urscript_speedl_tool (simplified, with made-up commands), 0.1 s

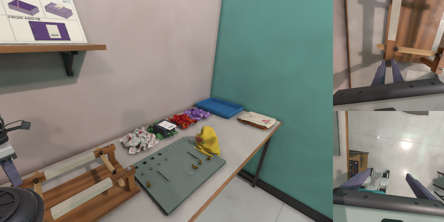R 356 195 27, 0 100 0, 66 0 -75, 128. L -546 459 407, 0 100 0, 84 0 -55, 20. Base. Head 49 24. Camera 610, 0 41 91, 100 0 0

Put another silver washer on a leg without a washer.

right: speedl(in_tool([0.000, 0.000, 0.000, 0.00, 0.00, 0.00]), a=5)
right: rq_move(0)
left: speedl(in_tool([-0.004, 0.000, 0.022, 0.00, 0.00, 0.00]), a=5)
left: rq_move(254)
set_base([0.000, 0.000, 0.00])
set_head([0.00, 0.00])
